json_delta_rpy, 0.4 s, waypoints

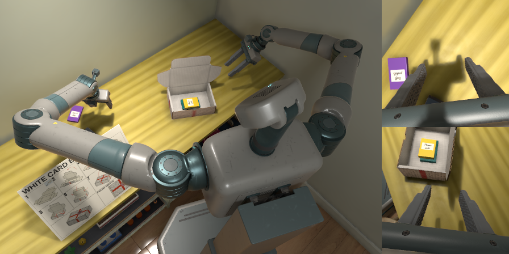R 666 -236 163, 4 57 -82, 99 -11 -3, 56. L 653 398 99, 27 -12 -95, -34 -94 1, 77. Base. Camera -229 350 1367, 45 -22 -86, -30 -95 8

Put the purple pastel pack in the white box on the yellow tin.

{"right": {"position": {"x": 0.0, "y": 0.6, "z": -0.1}}, "left": {"position": {"x": 35.8, "y": 131.9, "z": -23.8}, "rotation": {"roll": -1.2, "pitch": -5.6, "yaw": -4.4}}, "base": {"forward": 0.1, "left": 0.1, "turn_left": 0.0}}
